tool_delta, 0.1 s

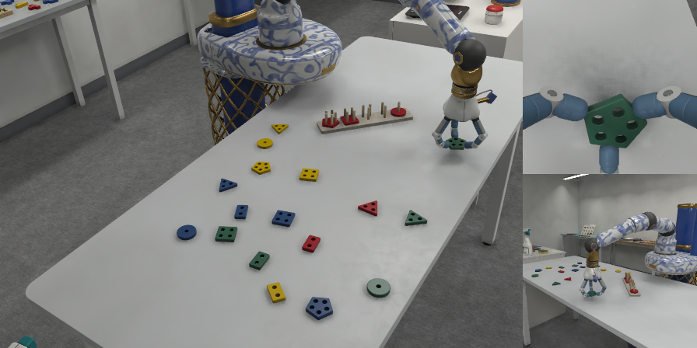R 454 805 1237, 0 100 0, -16 0 -99, 43, tips 0 -29 132, 26 14 133, -26 15 133. Base. Camera 833, -4 57 82, 100 7 0

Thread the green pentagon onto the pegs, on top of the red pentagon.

R469487471500500502485t500506498i490495496m510495496 B500500500
